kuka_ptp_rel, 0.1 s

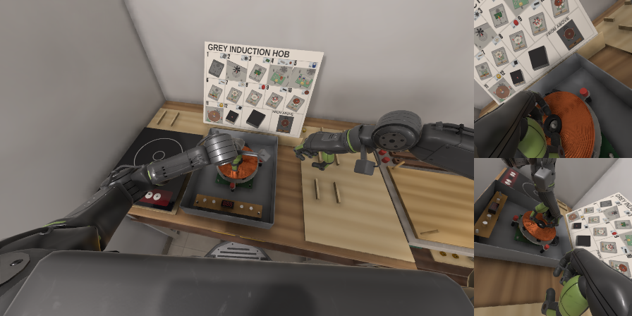R joints 95 75 -101 128 89 -47 -4, 383 -210 131, 0 0 -100, 57 82 0, 12, tips 18 28 107, 17 66 108, 6 43 74, -10 40 66, -22 39 59. L joints 46 21 -63 120 21 -99 64, 423 15 66, -1 -3 -100, -99 13 1, 20, tips 16 -24 107, 16 -73 108, 6 -45 63, -10 -43 56, -22 -41 51. Torso joints 446. Base. Head 3 55. Camera 95 2 555, 57 3 -82, 5 -100 0

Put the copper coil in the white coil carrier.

R: GRIP(12.0)
L: PTP_REL {A1 -0.22, A2 0.06, A3 -0.15, A4 -0.13, A5 -0.25, A6 0.30, A7 0.02}
L: GRIP(4.7)
